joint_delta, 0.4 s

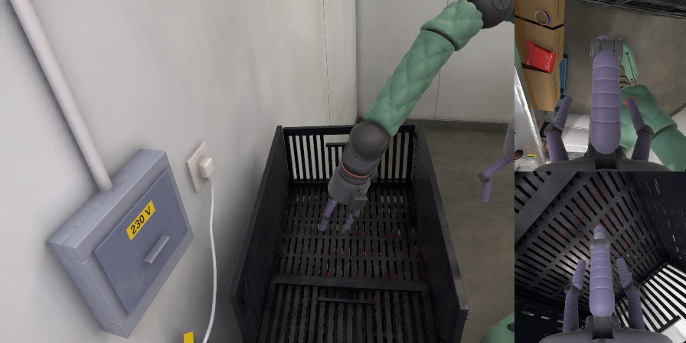R joints 12 42 21 68 -50 36 -25, 686 -344 819, 27 -20 -94, 69 -63 34, 59. L joints -30 26 20 85 -20 61 42, 493 -43 1005, 0 0 -100, 0 -100 0, 102. Torso joints 182. Camera 1061 302 1516, -25 -78 -58, -90 40 -15

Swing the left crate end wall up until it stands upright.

R492567505462514395468500
